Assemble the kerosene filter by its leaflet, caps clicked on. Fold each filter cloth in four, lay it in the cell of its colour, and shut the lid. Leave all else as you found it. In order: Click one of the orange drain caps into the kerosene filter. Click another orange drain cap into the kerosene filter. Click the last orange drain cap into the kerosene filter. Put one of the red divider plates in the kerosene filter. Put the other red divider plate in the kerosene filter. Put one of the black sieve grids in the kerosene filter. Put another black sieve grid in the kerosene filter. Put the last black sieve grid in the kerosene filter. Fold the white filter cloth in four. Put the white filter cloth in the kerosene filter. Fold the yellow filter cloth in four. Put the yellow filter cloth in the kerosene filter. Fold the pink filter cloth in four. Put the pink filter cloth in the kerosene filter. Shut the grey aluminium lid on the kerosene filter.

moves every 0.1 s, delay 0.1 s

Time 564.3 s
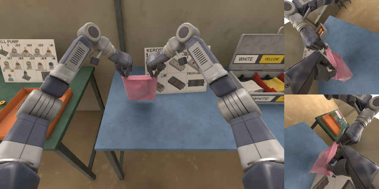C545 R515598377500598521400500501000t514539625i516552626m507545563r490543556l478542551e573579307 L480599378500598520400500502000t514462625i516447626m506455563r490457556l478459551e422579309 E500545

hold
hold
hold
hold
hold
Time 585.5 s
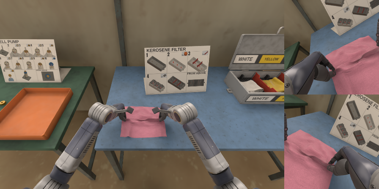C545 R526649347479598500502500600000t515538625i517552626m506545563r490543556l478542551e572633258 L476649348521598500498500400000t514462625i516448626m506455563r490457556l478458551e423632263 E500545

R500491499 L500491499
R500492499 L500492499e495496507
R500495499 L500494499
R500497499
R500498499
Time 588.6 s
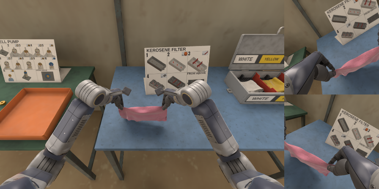C545 R527621345479598500502500600000t515538625i517552626m506545563r490543556l478542551e578622275 L475621346521598500498500400000t514462625i516448626m506455563r490457556l478458551e418621280 E500545

hold
hold
hold
hold
hold
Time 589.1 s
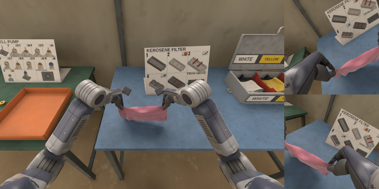C545 R527621345479598500502500600000t515538625i517552626m506545563r490543556l478542551e578622276 L475621346521598500498500400000t514462625i516448626m506455563r490457556l478458551e418621280 E500545

hold
hold
hold
hold
hold
B498500500
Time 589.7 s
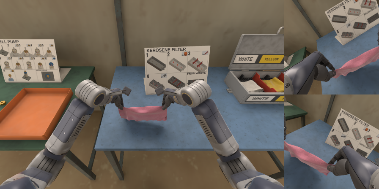C545 R527621345479598500502500600000t515538625i517552626m506545563r490543556l478542551e578622276 L475621346521598500498500400000t514462625i516448626m506455563r490457556l478458551e418621280 E500545

B489500500
B474499500
B460499499
B452499499
B451499500
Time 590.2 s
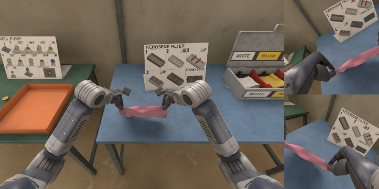C545 R527621343479598500502500600000t515538625i517552626m506545563r490543556l478542551e578622273 L475621344521598499498500400000t514462625i516448626m506455563r490457556l478458551e418621278 E500545

B459499500
B474499500
B490500500
hold
hold
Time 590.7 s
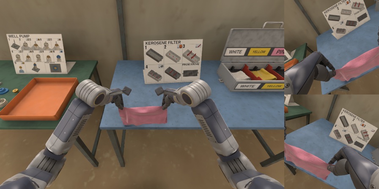C545 R527621346479598501502500600000t515538625i517552626m506545563r490543556l478542551e578623277 L475621347521598500498500400000t514462625i516448626m506455563r490457556l478458551e418621281 E500545

hold
hold
hold
hold
hold
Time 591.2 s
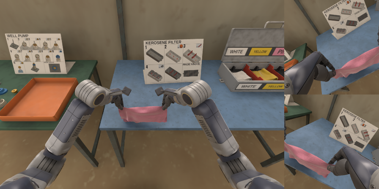C545 R527621345479598501502500600000t515538625i517552626m506545563r490543556l478542551e578622276 L475621346521598500498500400000t514462625i516448626m506455563r490457556l478458551e418621280 E500545

hold
hold
hold
hold
hold
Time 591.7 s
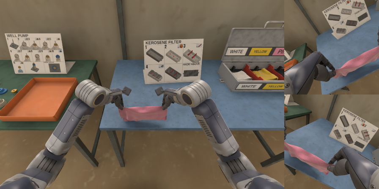C545 R527621345479598500502500600000t515538625i517552626m506545563r490543556l478542551e578622276 L475621346521598500498500400000t514462625i516448626m506455563r490457556l478458551e418621280 E500545

hold
hold
hold
hold
hold
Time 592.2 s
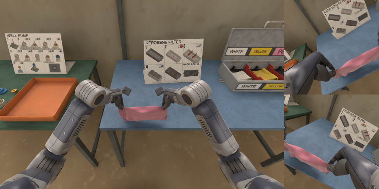C545 R527621345479598500502500600000t515538625i517552626m506545563r490543556l478542551e578622276 L475621346521598500498500400000t514462625i516448626m506455563r490457556l478458551e418621280 E500545

hold
hold
hold
hold
hold
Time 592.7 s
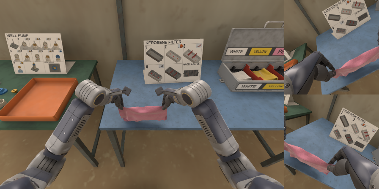C545 R527621345479598500502500600000t515538625i517552626m506545563r490543556l478542551e578622276 L475621346521598500498500400000t514462625i516448626m506455563r490457556l478458551e418621280 E500545

hold
hold
hold
hold
hold
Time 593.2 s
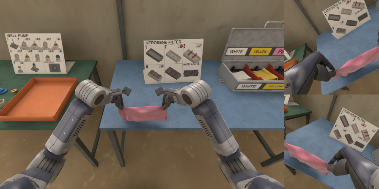C545 R527621345479598500502500600000t515538625i517552626m506545563r490543556l478542551e578622276 L475621346521598500498500400000t514462625i516448626m506455563r490457556l478458551e418621280 E500545

hold
R500500497 L500500497
R500500494501500500500 L500500494501500500500
R500500490 L500500490
R500500487502500500500 L500500486502500500500
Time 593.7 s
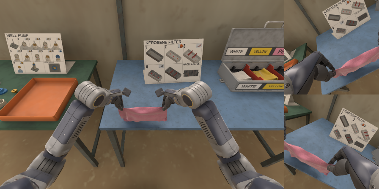C545 R527621343479598501502499600000t515538625i517552626m506545563r490543556l478542551e578623275 L475621344521598500498501400000t514462625i516448626m506455563r490457556l478458551e418622279 E500545

R501501483503500500500 L500501483503500500500
R501501479503500500500 L501501480503500500500
R501502478502500500500 L501502478503500500500
R501504478502500500500 L500504478
R500508481502500500500 L500508480501500500500
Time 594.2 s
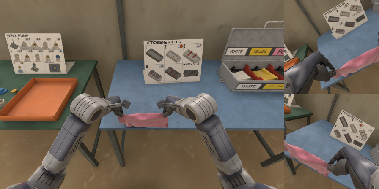C545 R527622335479598505502495600000t515538625i517552626m506545563r490543556l478542551e576628266 L475622336521598505498506400000t514462625i516448626m506455563r490457556l478458551e419627271 E500545

R500512485 L500513484
R500516488 L500516488e508511474
R500518492 L500518492e509510475
R500520496499500500500 L500520496499500500500e511509477
R500521500498500500500 L500521500498500500500e511507481
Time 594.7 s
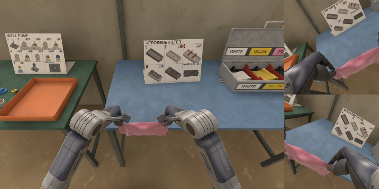C545 R527630328479598507502493600000t515538625i517552626m506545563r490543556l478542551e569635251 L475630328521598506498506400000t514462625i516448626m506455563r490457556l478458551e424634257 E500545

R500520503498500500500 L500520503e509504486
R500519506498500500500 L500519505498500500500e505503492
R500516510498500500500 L500516510498500500500e499499502
R500513514498500500500 L500513515498499500500
R500511517498500500500 L500511518498500500500
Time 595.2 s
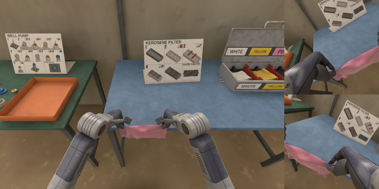C545 R527641331479598503501498600000t515538625i517552626m506545563r490543556l478542551e565637246 L475641332521598502498502400000t514462625i516448626m506455563r490457556l478458551e427636251 E500545

R500509519498500500500e516493520 L500510519498500500500
R500507519498500500500 L500507519498500500500
R500505520498500500500 L500505520
R499504520 L500504520499500500500
R500503521499500500500 L499503520498500500500
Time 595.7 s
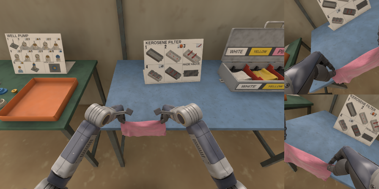C545 R527645342479598498501502600000t515538625i517552626m506545563r490543556l478542551e572633256 L475646343521598498498498400000t514462625i516448626m506455563r490457556l478458551e422632261 E500545

R500503521498500500500 L500502521498500500500
R500503521498500500500 L500503521498500500500
R500504520498500500500 L500504521498500500500
R500503521498500500500 L500503521498500500500
R500502521497500500500 L499501521497499500500e497486522
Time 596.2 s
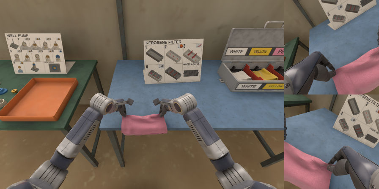C545 R527648354479598494501506600000t515538625i517552626m506545563r490543556l478542551e575628268 L476648355521598493498493400000t514462625i516448626m506455563r490457556l478458551e420627272 E500545

R500501521497500500500 L499501521497500500500e498485522
R500501521497500500500 L500501521497500500500e501486521
R500501521497501500500 L500501521497500500500e503487521
R500501521497501500500 L500501520497500500500e504486520
R500501520497500500500 L500501520497500500500e505486519
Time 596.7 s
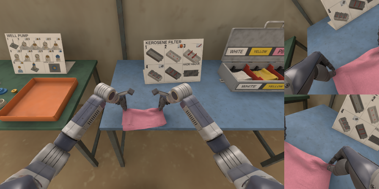C545 R527649366479597488502513599000t515538625i517552626m506545563r490543556l478542551e576621280 L476649366520597487498487401000t514462625i516448626m506455563r490457556l478458551e421619284 E500545

R500501517498500500500 L500501517498500500500e505488516
R500501513498500500500 L500501513498500500500
R500500508 L500500508
R500499504 L499499504
R500499501 L500499501
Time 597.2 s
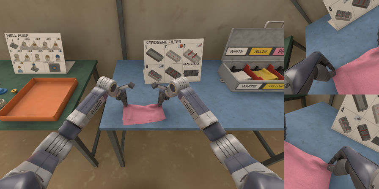C545 R527649373479596483501517598000t515538625i517552626m506545563r490543556l478542551e574615287 L476649374520596483498483402000t514462625i516448626m506455563r490457556l478458551e423613292 E500545

hold
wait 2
R500498498 L500498498
R500496498 L500496497
R500494497 L500493495
R500491495 L500490493
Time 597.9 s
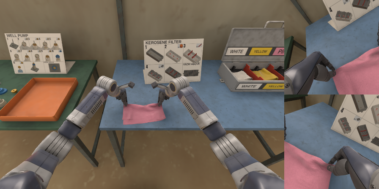C545 R527648373479596484502517599000t515538625i517552626m506545563r490543556l478542551e574615288 L476648374520596483498483401000t514462625i516448626m506455563r490457556l478458551e423613292 E500545

R500488493 L500487492
R500486493 L500484491
R501485492e505495503 L500482490
R500485491 L500482489
R499487490499500500500 L500484487
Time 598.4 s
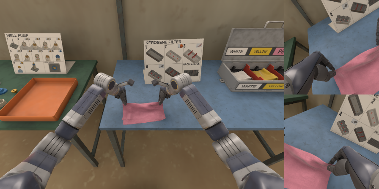C545 R527642370479596484502517599000t515538625i517552626m506545563r490543556l478542551e576614288 L476641370520596483498483401000t514462625i516448626m506455563r490457556l478458551e422613291 E500545

R500488490 L500485486
R500489490 L500486485
R500489489 L500486485
R500490488 L501487484
R500490489 L501488484e495498499
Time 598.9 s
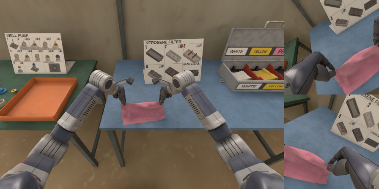C545 R527636365479596483502517598000t515538625i517552626m506545563r490543556l478542551e577614287 L476633362520597483498483401000t514462625i516448626m506455563r490457556l478458551e420613290 E500545

R500492489 L501489483
R499493489 L500490482
R499494489 L501492481499500500500
R499494490 L501492482
R500495492 L500493485
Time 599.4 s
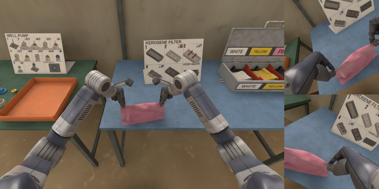C545 R527632359479596483502517598000t515538625i517552626m506545563r490543556l478542551e578615285 L476628353520596483498483402000t514462625i516448626m506455563r490457556l478458551e418614288 E500545

R500495494 L500495488
R500497495 L501497491
R499498496 L501498494
hold
hold
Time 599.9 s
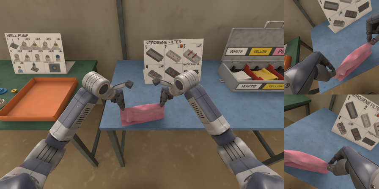C545 R526630357479596483502518598000t515538625i517552626m506545563r490543556l478542551e578615285 L476626348520596483498483402000t514462625i516448626m506455563r490457556l478458551e417616286 E500545

hold
L500499497
R500499498 L500499495
R500499497 L500500492
R500499497 L501500491
R499500497 L501500492
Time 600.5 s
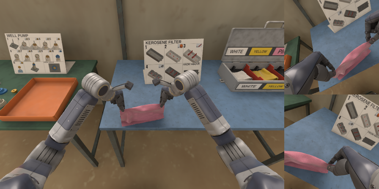C545 R526630357479596483502518598000t515538625i517552626m506545563r490543556l478542551e578615285 L476626346520596482498482402000t514462625i516448626m506455563r490457556l478458551e417616286 E500545

L500500494
hold
R500499499
L500499499
hold
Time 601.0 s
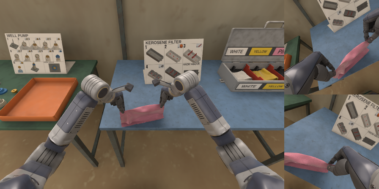C545 R526630356479596483502518598000t515538625i517552626m506545563r490543556l478542551e578616284 L476626344520596482498482402000t514462625i516448626m506455563r490457556l478458551e417617284 E500545

hold
hold
hold
R500500499 L500501499
R500502500 L500503499
R500504501 L500506500
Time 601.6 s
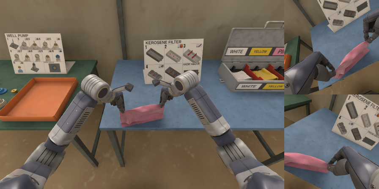C545 R526630356479596483502518598000t515538625i517552626m506545563r490543556l478542551e578616284 L476626344520596482498482402000t514462625i516448626m506455563r490457556l478458551e417617284 E500545

R500506503 L500509501
R500508505 L500512502
R500510507 L500514504
R499510508 L500514507
R500510509 L500513509
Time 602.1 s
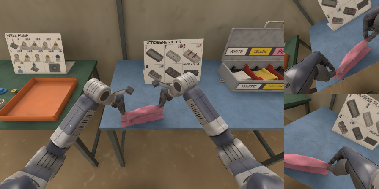C545 R526635359479596483502518598000t515538625i517552626m506545563r490543556l478542551e577616284 L476632346520596482498482402000t514462625i516448626m506455563r490457556l478458551e418620282 E500545

R500510510501500500500 L500512511e499499501
R501510510 L500512512e499498502
R500510510 L500511512e501498502
R500510510 L500510512e502499503
R500509510 L499510513e502499504
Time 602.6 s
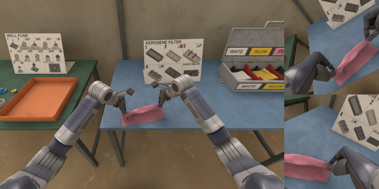C545 R526641365479596483502517598000t515538625i517552626m506545563r490543556l478542551e576616285 L476639352520596482498482402000t514462625i516448626m506455563r490457556l478458551e418620282 E500545

R501509509 L499511513e502498504
R501509509 L500510513
R500510509 L500510512
R500509509 L499510512
R501508509 L499510512
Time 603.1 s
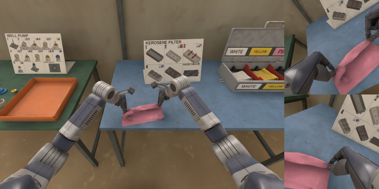C545 R526646370479596483502517598000t515538625i517552626m506545563r490543556l478542551e574615287 L476645360520596482498482402000t514462625i516448626m506455563r490457556l478458551e420619284 E500545

R501506508 L500509510
R500505506 L500507507
R500503503 L499504505
R500501501 L500501503
R500500500 L500500501
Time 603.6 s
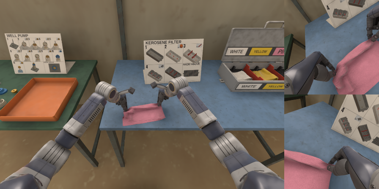C545 R527650374479596484502517599000t515538625i517552626m506545563r490543556l478542551e573614288 L476650365520596482498482402000t514462625i516448626m506455563r490457556l478458551e421618286 E500545

R500500499
hold
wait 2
R500499499 L500499500
R500499500 L500499501
R500498502 L500498504
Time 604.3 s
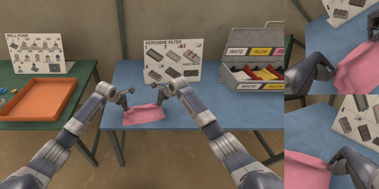C545 R527650375479596484502517599000t515538625i517552626m506545563r490543556l478542551e573614289 L476650366520596482498482402000t514462625i516448626m506455563r490457556l478458551e421618286 E500545

R501498503 L500497507
R501498504 L499497510
R501498504 L499497513
R500498505 L499498514
R500499505 L499500514
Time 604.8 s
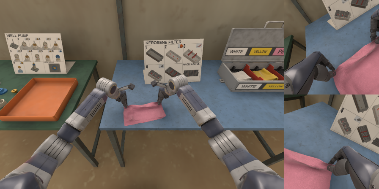C545 R527650377479596484502517599000t515538625i517552626m506545563r490543556l478542551e572613290 L476649371520596482498482402000t514462625i516448626m506455563r490457556l478458551e422615290 E500545

R501501505 L499501513
R501502505 L500502512
R501501504 L499502511
R500500503 L499502508
R500500502 L500500505
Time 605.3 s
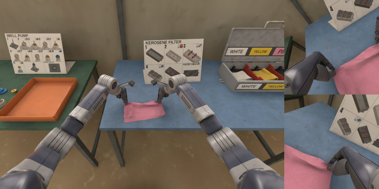C545 R528650380479596484502517599000t515538625i517552626m506545563r490543556l478542551e571611292 L476650379520596482498482402000t514462625i516448626m506455563r490457556l478458551e425611294 E500545

L500500503
R500500499
R500500499e502496503
Re502496503
hold
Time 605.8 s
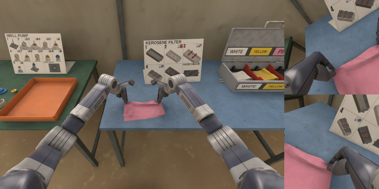C545 R527651381479596484502517599000t515538625i517552626m506545563r490543556l478542551e572610293 L476650380520596482498482402000t514462625i516448626m506455563r490457556l478458551e426610295 E500545

hold
L500499500
Lt502483493i503517493m500500502r500501502l500501501
L500499500t501500498i500497499m500500506r500502506l501501503
L500499501t500512500i498484500m500503509l501502507
L500498501t500515500i497480500m500501508l501502506
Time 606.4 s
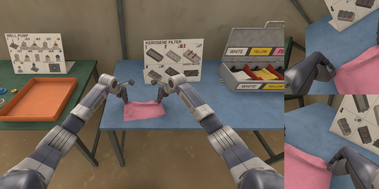C545 R528651381479596484502517599000t515538625i517552626m506545563r490543556l478542551e572610293 L476651380520596482498482402000t515462624i518448626m506455565r490459558l478459552e426610296 E500545

L500498501i498485500m500500502r500500502
Lt500506500i499495500m500500502r500500502l500500502
L500499500t500501500m500500502r500500502l500500502
L500499500i500501500r500500502
Lr500500502
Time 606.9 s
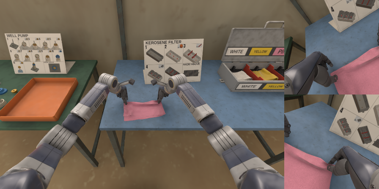C545 R528651381479596484502517599000t515538625i517552626m506545563r490543556l478542551e572610293 L476650381520596482498482402017t515476624i515430626m506457573r490459564l478461559e426609296 E500545

Lr500500502
hold
L499498499
L499497499
L500494499
L501490498501500500500e496496502
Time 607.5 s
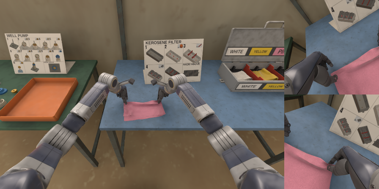C545 R528651381479596484502517599000t515538625i517552626m506545563r490543556l478542551e572610293 L476650382520596482498482402017t515476624i515430626m506457574r490459566l479461560e426609296 E500545

L501487495502500500500
L502489488505500500500
L504492482508500500500
L505494477511500500500
L506496473513500500500
